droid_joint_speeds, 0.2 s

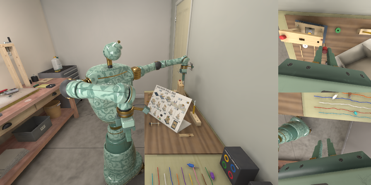R joints 119 26 -113 61 -102 110 -71, 586 -231 354, 0 0 -100, 91 -41 0, 17. L joints 88 99 -71 58 -138 124 133, 233 760 292, 1 -1 -100, 60 -80 1, 16. Torso joints 380. Base. Camera 964 -464 765, -71 57 -41, 65 76 -5

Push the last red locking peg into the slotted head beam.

[-0.01, -0.01, 0.00, -0.03, 0.00, 0.00, -0.01, 0.85, 0.00, 0.07, -0.22, -0.26, 0.24, -0.30, 0.10, 1.00, 0.000, 0.000, 0.000, 0.00]
